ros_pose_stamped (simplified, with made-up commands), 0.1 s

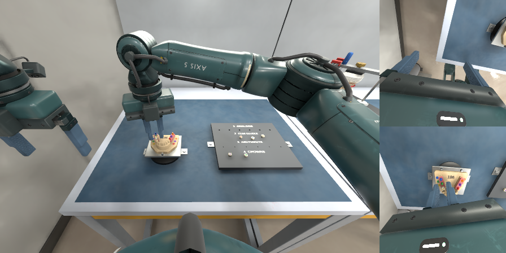R 408 95 76, -1 0 -100, 30 -95 0, 18. L 311 277 124, 0 0 -100, 0 -100 0, 110. Base. Head 0 40. Camera 114 0 349, 77 0 -64, 0 -100 0
right_pose: {position: {x: 0.4083, y: 0.0954, z: 0.0756}, orientation: {x: -0.989, y: -0.151, z: 0.007, w: 0.001}}
right_gripper: {position: 0.0177}
left_pose: {position: {x: 0.3113, y: 0.2767, z: 0.1238}, orientation: {x: 1.000, y: 0.000, z: 0.000, w: 0.000}}
left_gripper: {position: 0.1100}
base: {forward: 0.0000, left: 0.0000, turn_left: 0.000}
head: {pan: 0.001, tilt: 0.697}

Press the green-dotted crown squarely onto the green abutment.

right_pose: {position: {x: 0.4079, y: 0.0895, z: 0.0897}, orientation: {x: -0.989, y: -0.151, z: 0.007, w: 0.001}}
left_pose: {position: {x: 0.3111, y: 0.2768, z: 0.1239}, orientation: {x: 1.000, y: 0.000, z: 0.000, w: 0.000}}
base: {forward: -0.0001, left: -0.0001, turn_left: 0.000}
